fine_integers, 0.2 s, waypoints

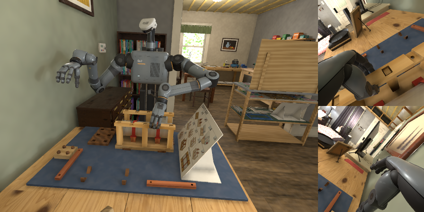R 539 -361 1125, 42 4 -91, 90 8 42, 96, tips 17 -13 122, 29 106 123, 6 107 124, -18 106 121. L 505 83 903, -5 -20 -98, -100 0 5, 30, tips 17 -22 123, 26 -69 125, 6 -69 124, -15 -69 121. Base. Camera 1332 159 1322, -94 -5 -34, -7 100 5
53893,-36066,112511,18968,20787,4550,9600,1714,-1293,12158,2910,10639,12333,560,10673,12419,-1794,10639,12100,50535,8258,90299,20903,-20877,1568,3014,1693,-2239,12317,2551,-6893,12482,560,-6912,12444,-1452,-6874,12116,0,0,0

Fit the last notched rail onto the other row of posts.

54900,-35881,111500,20013,19968,4230,7193,1720,626,12396,2790,9298,12494,560,9317,12465,-1677,9258,12101,50546,8264,90237,20895,-20851,1564,3089,1688,-2114,12328,2553,-7013,12494,560,-7028,12450,-1453,-6982,12109,6,0,-5
